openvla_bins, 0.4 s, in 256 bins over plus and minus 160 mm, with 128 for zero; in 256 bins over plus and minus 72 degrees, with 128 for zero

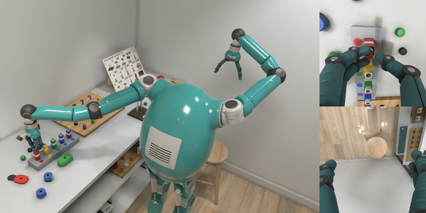R 406 -194 1582, -10 83 55, -85 -36 39, 126, tips 0 -75 146, 12 74 147, -12 74 147. L -654 213 1393, -15 81 57, -85 -40 34, 7, tips 0 12 145, 12 -12 146, -12 -12 146. Base. Camera 1896, 9 -83 -55

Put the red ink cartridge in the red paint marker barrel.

128 128 128 128 128 128 255 128 128 128 128 128 128 128 128 128 134 109 134 128 128 128 47 128 130 128 128 126 127 128 126 128 128 128 128
